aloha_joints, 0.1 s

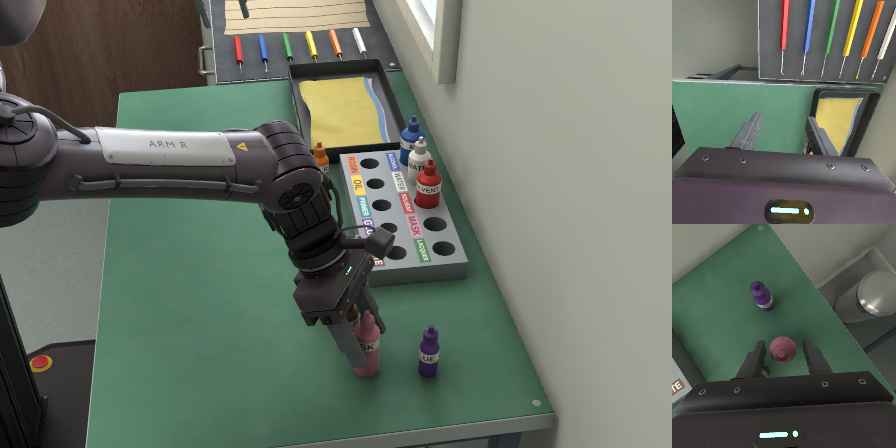R joints 43 66 -68 94 -49 -36 131, 512 -401 849, 37 -21 -91, -50 -87 0, 50. L joints 98 86 -115 128 -66 -17 38, 373 331 951, 21 -1 -98, 98 0 21, 60. Torso joints 802. Base. Camera 383 -1126 1610, 10 78 -62, 99 -13 -1
[1.715, 1.506, -2.013, 2.231, -1.155, -0.302, 0.665, 0.55, 0.758, 1.156, -1.180, 1.636, -0.864, -0.637, 2.289, 0.46, 0.802, 0.000, 0.000, 0.000]

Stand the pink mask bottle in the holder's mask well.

[1.715, 1.505, -2.013, 2.231, -1.155, -0.302, 0.665, 0.55, 0.758, 1.156, -1.180, 1.635, -0.864, -0.636, 2.289, 0.42, 0.802, 0.000, 0.000, 0.000]
